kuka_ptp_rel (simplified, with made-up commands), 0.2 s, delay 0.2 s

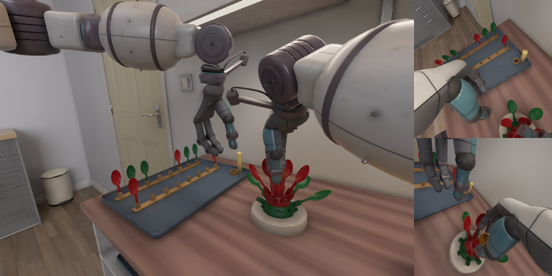R joints 95 26 -64 101 47 -78 40, 785 53 126, 0 0 -100, 90 43 0, 39, tips 21 28 153, 34 87 155, 9 88 154. L joints 136 42 -110 100 91 -89 149, 757 190 177, 8 -39 -92, 1 -92 39, 38, tips 21 -29 153, 34 -87 155, 9 -86 155. Torso joints 415. Base. Camera 348 -147 323, 70 68 -23, 68 -73 -7

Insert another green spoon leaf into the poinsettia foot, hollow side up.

R: PTP_REL {A1 0.36, A2 0.64, A3 0.25, A4 -1.44, A5 5.69, A6 3.34, A7 -9.91}
R: GRIP(38.3)
L: PTP_REL {A1 1.96, A2 4.06, A3 -2.19, A4 1.93, A5 -2.74, A6 -3.15, A7 -2.71}
L: GRIP(37.6)
